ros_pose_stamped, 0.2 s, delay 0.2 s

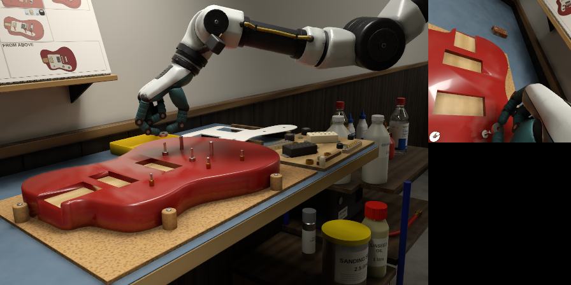R 669 -289 87, 0 0 -100, 100 10 0, 5, tips 18 33 106, 18 60 108, 6 45 62, -10 43 56, -22 42 51. Base. Camera 736 479 258, -21 -95 -24, -97 22 -4
pose: {position: {x: 0.6690, y: -0.2892, z: 0.0873}, orientation: {x: -0.672, y: -0.740, z: 0.000, w: 0.002}}
gripper: {position: 0.0047}
thumb: {thumb_x: 0.0177, thumb_y: 0.0328, thumb_z: 0.1061}
index: {index_x: 0.0183, index_y: 0.0599, index_z: 0.1085}
middle: {middle_x: 0.0062, middle_y: 0.0453, middle_z: 0.0622}
ring: {ring_x: -0.0099, ring_y: 0.0430, ring_z: 0.0557}
little: {little_x: -0.0218, little_y: 0.0419, little_z: 0.0512}
base: {forward: 0.0000, left: 0.0000, turn_left: 0.000}

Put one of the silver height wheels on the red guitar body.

pose: {position: {x: 0.6674, y: -0.2870, z: 0.0827}, orientation: {x: -0.672, y: -0.739, z: -0.045, w: 0.013}}
gripper: {position: 0.0000}
thumb: {thumb_x: 0.0176, thumb_y: 0.0366, thumb_z: 0.1034}
index: {index_x: 0.0198, index_y: 0.0528, index_z: 0.1048}
middle: {middle_x: 0.0062, middle_y: 0.0444, middle_z: 0.0628}
ring: {ring_x: -0.0101, ring_y: 0.0428, ring_z: 0.0556}
little: {little_x: -0.0212, little_y: 0.0410, little_z: 0.0519}
base: {forward: 0.0001, left: 0.0000, turn_left: 0.000}
